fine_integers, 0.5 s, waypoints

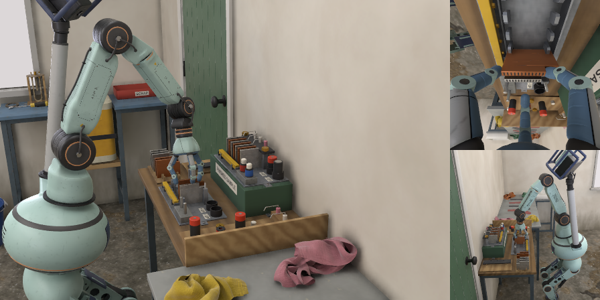R 341 -6 90, 1 -29 -96, 87 -46 15, 68, tips 0 -49 146, 38 22 147, -28 17 145. Base. Camera -87 -1645 782, 31 89 -33, 94 -33 -1
34146,-612,9009,24743,14582,-2097,6801,0,-4949,14648,3780,2225,14681,-2803,1677,14502,0,0,0

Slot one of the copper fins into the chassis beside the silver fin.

34078,-578,8167,24728,14609,-2083,5268,0,-4218,14591,3108,1183,14483,-2784,1677,14505,-37,-18,2
